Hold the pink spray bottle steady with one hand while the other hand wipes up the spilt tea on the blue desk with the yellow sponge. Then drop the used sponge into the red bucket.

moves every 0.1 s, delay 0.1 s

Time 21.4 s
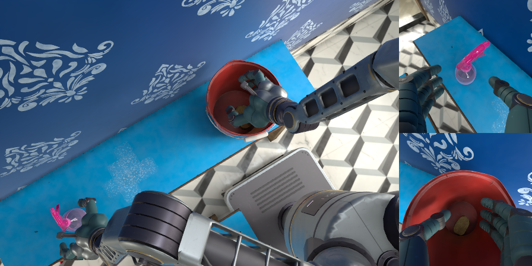C581 R543782327465586538559489580085t500442732i537555734m500556735r463555734e613603298 L392813208440579509515500599135t500583732i537420735m500419735r463420735e486644230

R506450496 L526472497e512472500
R511452492 L527473497e512473499
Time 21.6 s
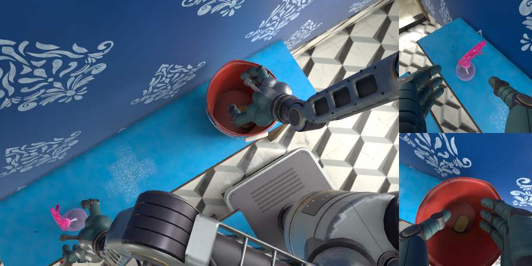C581 R543772326465586538559489580085t500442732i537555734m500556735r463555734e618594291 L397808207440579509515500599135t500583732i537420735m500419735r463420735e488638230

R517454488 L527472496
R524458483 L527471496
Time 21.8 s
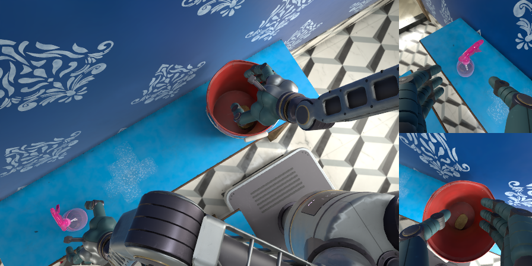C581 R546762324465586538559489580085t500442732i537555734m500556735r463555734e624586284 L402802206440579509515500599135t500583732i537420735m500419735r463420735e491632230

R527465481 L527474497
R528473480 L524478497
